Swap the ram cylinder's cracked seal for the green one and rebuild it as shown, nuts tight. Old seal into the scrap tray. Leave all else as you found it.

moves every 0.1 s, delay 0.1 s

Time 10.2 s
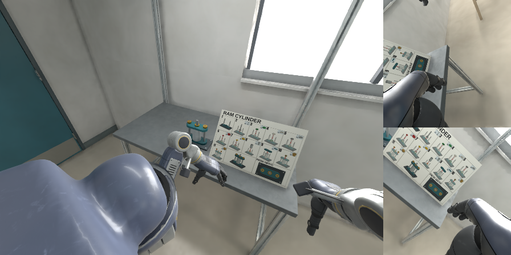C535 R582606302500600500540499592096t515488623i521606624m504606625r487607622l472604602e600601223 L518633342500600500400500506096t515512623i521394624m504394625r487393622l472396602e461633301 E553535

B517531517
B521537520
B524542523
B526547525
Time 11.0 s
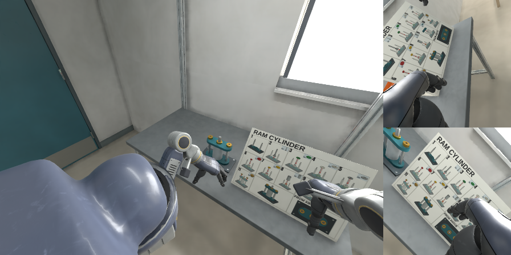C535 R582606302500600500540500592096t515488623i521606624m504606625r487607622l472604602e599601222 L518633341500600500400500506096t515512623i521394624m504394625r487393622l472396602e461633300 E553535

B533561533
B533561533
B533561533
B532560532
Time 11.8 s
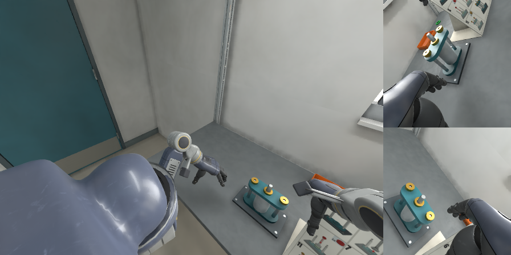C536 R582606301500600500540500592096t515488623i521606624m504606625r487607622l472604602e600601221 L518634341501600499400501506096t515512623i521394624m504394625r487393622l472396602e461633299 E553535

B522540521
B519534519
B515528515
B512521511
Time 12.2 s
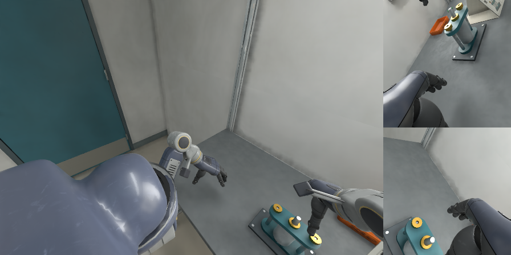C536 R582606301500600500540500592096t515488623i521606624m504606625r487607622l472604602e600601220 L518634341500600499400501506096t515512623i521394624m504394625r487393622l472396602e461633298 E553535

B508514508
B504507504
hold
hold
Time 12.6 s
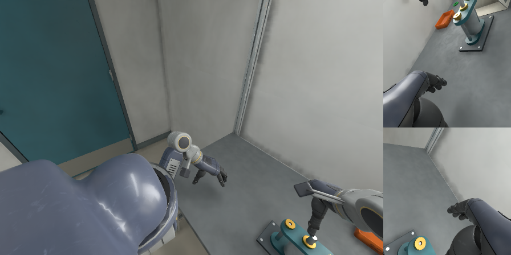C536 R582606301500600500540500592096t515488623i521606624m504606625r487607622l472604602e600601220 L518633340500600499400501506096t515512623i521394624m504394625r487393622l472396602e461633298 E553535

hold
hold
hold
E491502
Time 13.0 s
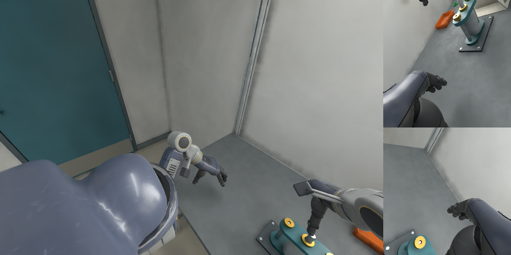C535 R582606302500600500540500592096t515488623i521606624m504606625r487607622l472604602e600601222 L518633341500600500400500506096t515512623i521394624m504394625r487393622l472396602e461633300 E553535

E468508
E436516
L500499498 E403525
E378531
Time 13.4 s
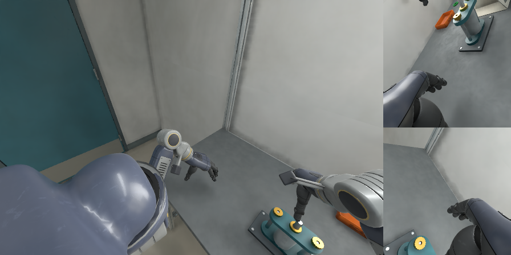C537 R573605311500600500529500596096t515488623i521606624m504606625r487607622l472604602e600601233 L505633343500600500400500494096t515512623i521394624m504394625r487393622l472396602e453633295 E547537

E365534
E365534
E379531
E404524
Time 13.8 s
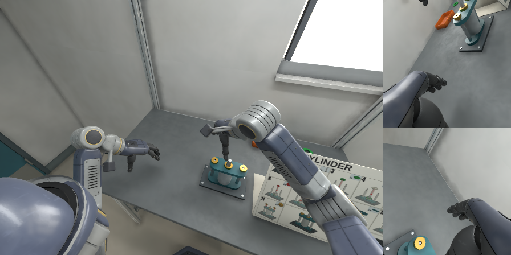C545 R519602338500600500475500597096t515488623i521606624m504606625r487607622l472604602e583598286 L445630330501600500418500442096t515512623i521394624m504394625r487393622l472396602e425630262 E515545

E440515
hold
hold
hold
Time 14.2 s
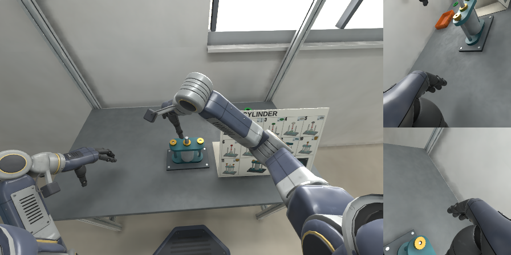C550 R483601339500600500444500583096t515488623i521606624m504606625r487607622l472604602e560596311 L415628307501600500441500419096t515512623i521394624m504394625r487393622l472396602e419628237 E496550

hold
hold
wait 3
Li501500500m501500500r500516501l500505502
Li502500500r500543492l502529507
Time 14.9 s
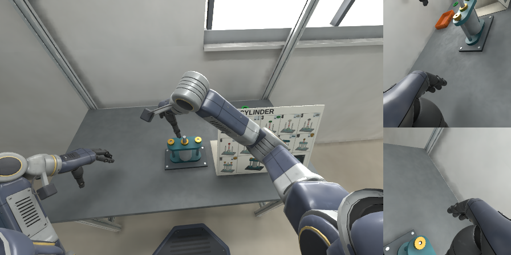C550 R481601339500600500443500582096t515488623i521606624m504606625r487607622l472604602e559596312 L414628306501600500442500418096t515512623i521394624m504394625r487394622l472396602e419628236 E495550

Li502500500m502500500r502561465l506557491
Lr503546448l507557463
Ll504530455
Lr501503482l500506469
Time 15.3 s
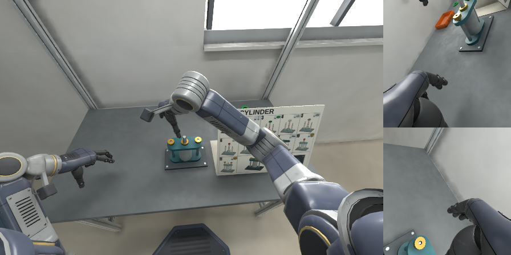C550 R481601339500600500443500582096t515488623i521606624m504606625r487607622l472604602e559596312 L414628306501600500442500418096t515512623i523394624m506394625r490460578l479461581e419628236 E495550

Ll500500491
Lr500499496l501500496
hold
Ri501500500m501500500r500484501l500495502 Lr500500498
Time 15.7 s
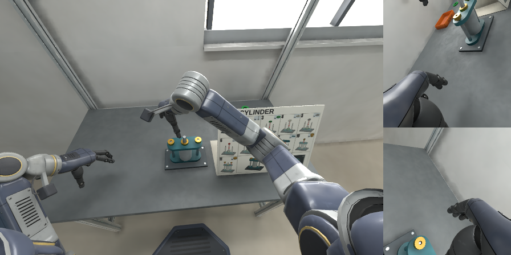C550 R481601339500600500443500582096t515488623i521606624m504606625r487607622l472604602e559596312 L414628306501600500442500418096t515512623i523394624m506394625r490460567l479461561e419628236 E495550

Ri502500500r500456492l502471507 Lr500500499
Ri502500500m502500500r502439465l506443491
Rr503455448l507443463
Rl504470455
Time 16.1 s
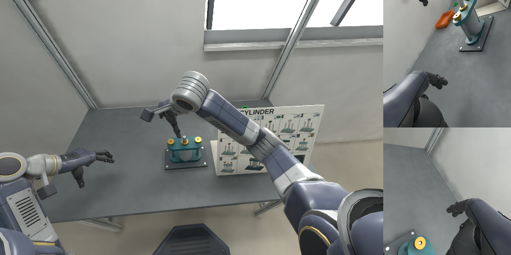C550 R481601339500600500443500582096t515488623i523605624m506606625r489548599l476556602e559596312 L414628306501600500442500418096t515512623i523394624m506394625r490460566l479461560e419628236 E495550

Rl500494469
Rl500500491
Rt500502501i500496501m500498500r500500496l501500496 Lt500498501i500504501m500502500
Rt500511501i500486501m500489500 L505495504500506500500t500490501i500514501m500511500
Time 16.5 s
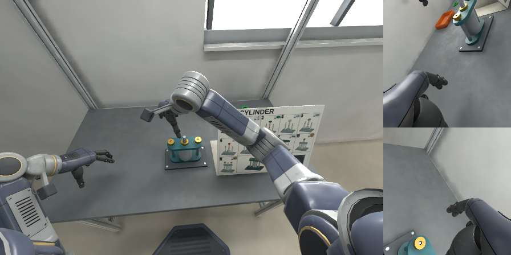C550 R481601339500600500443500582096t515488623i523605624m506606625r490540570l478538562e559596312 L414628306501600500442500418096t515512623i523395624m506394625r490460566l479461560e419628236 E495550

Rt500511501i500486501m500488500 L510490510500514500500t500489501i500514501m500512500e474488508
R504500499500506500500t500513500i501489500m500488500 L517484517500522500500t500487501i501511500m500512500e455476512
R507500499500514500500t500512500i501489500m500488500 L522478523501530500500t500488500i501511500m500512500e442462520
R510500499500523500500t500513500i500489500m500488500 L525475527501535500500t500488500i500511500m500512500e439448532
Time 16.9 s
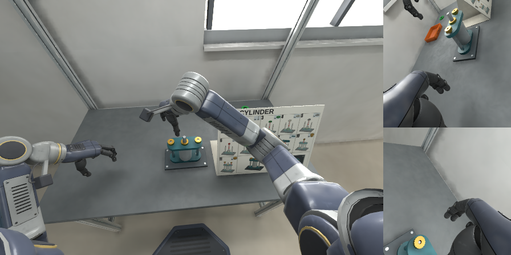C550 R482601339500600500449500586073t515502624i524589626m506592625r490540567l479539560e559596312 L419623312500600500423500436074t515498625i524411626m506408625r490460566l479461560e408622239 E495550

R513500499500530500500t500514500i500489500m500488500 L527473529500537500500t500489500i500511500m500512500e452445546
R514501499500533500500t500511500i500495500m500489500 L525475526500534500500t500489500i500505500m500511500e470449550
R514500499500533500500t500503500i500495500m500495500e501470515 L522478523500530500500t500492500i500505500m500505500e484457546
R514500498500534500500t500502500m500496500e516433527 L519482519501525499500t500498500m500504500e492462539
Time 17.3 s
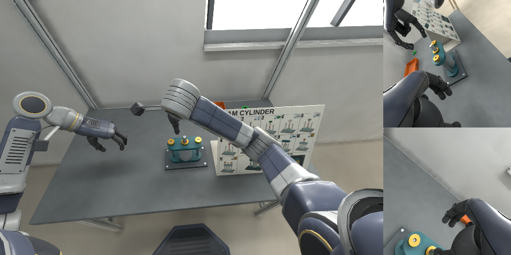C550 R487601339500600500492500600044t515518624i524577626m506577625r490540567l479539560e554596312 L430612324499600499401499483046t515484625i524423626m506423625r490460566l479461560e387600257 E495550

R518502499500538499500t500503499i500496499m500497499r500500499l500500499e515415525 L515486514501519499500t500498499i500503499e497470530
R519504499499541500500t501520496i499490498m500490497r500500498l500500498e504420515 L509490508501512500500t501483496i499510498m500510497r500500498l500500498
R518505499500541500500t500503500i500498500m500498500r500500499l500501500e493436506 L504495503500505500500t500495499i500503499m500503499r500500499l500500499e502496509
R516506499500540500500t500495501i500503501m500503501l500500501e487452501 L501498500500501500500t500503501i500497501m500498501r500500501e501498504
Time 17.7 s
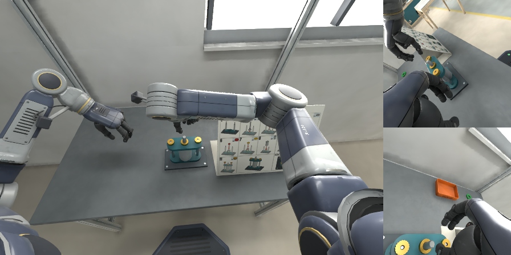C550 R494603339500600500548500588026t516528623i523569624m506570624r490540565l479539559e558564322 L435607330500600500400500509028t516473623i523431624m506430624r490460565l479461559e385587270 E495550

R515509499500540501500t499490502r500500501l500500501e486463498 Lr500500501l500500501
R516512499499540501500e486477498
R516513499499540500500e488486498 Lm500499500
R515514499500539500500e489493499 L502500499
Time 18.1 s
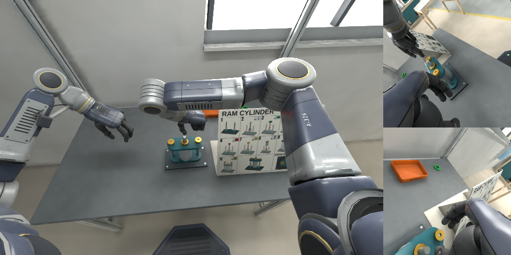C550 R501608339500600500590500545040t515519624i524574626m506574625r490540566l479539560e553548322 L435607330500600500400500509039t515480624i524426626m506426626r490460566l479461560e386587271 E495550

R514514499500536500500e493491498
R512512498500529500500e494490498
R509507499500521500500e496492498
R506504499500514500500e497493498
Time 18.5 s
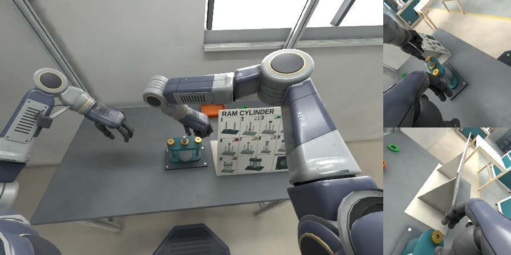C550 R507614339500600500600500496040t515519625i524574626m506574625r490540566l479539560e550543321 L435607330500600500400500509040t515480624i524426626m506426625r490460566l479461560e386587271 E495550

Re498497499
hold
hold
R502510497t500502500i500498500m500498500e498501500
